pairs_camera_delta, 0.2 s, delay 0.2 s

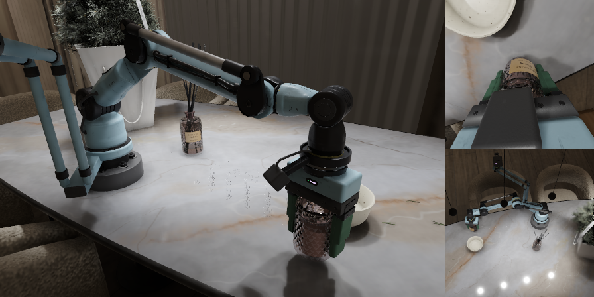R 150 139 470, 3 91 40, 64 29 -71, 67. Camera 1141, -4 -91 -40

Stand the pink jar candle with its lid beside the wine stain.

position x=+3 y=+27 z=+11 rotation rx=-0.2 ry=-0.1 rz=-0.3 grip=-17
